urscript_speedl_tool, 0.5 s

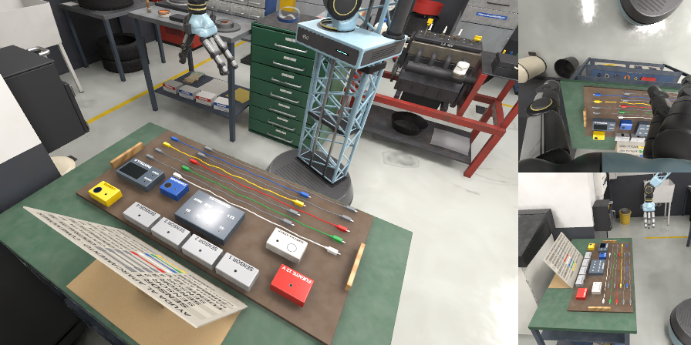R -194 437 1054, 0 100 0, 88 1 -47, 152, tips 0 -93 176, 30 125 157, 0 90 178, -30 125 157. Base. Camera 704, 3 68 73, 100 -5 0

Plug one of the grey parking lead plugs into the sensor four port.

speedl(in_tool([-0.040, 0.057, -0.002, -0.02, 0.00, -0.11]), a=5)
rq_move(0)
set_thumb([0.000, 0.000, 0.000])
set_index([0.000, 0.000, 0.000])
set_middle([0.000, 0.000, 0.000])
set_ring([0.000, 0.000, 0.000])
set_base([0.000, 0.000, -0.088])
